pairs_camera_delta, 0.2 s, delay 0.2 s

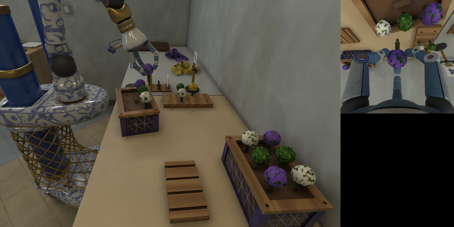R -88 -172 693, 38 78 50, 45 -63 64, 39, tips 0 -28 146, 24 14 145, -23 13 145. Base. Camera 1269, 4 -84 -54

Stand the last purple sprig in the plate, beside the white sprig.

position x=-68 y=+46 z=-34 rotation rx=+0.0 ry=+3.3 rz=+2.9 grip=-15 thumb thumb_x=+0 thumb_y=+4 thumb_z=-1 index index_x=-5 index_y=-3 index_z=-2 middle middle_x=+5 middle_y=-3 middle_z=-2 | base forward=+0 left=+0 turn_left=+0.0
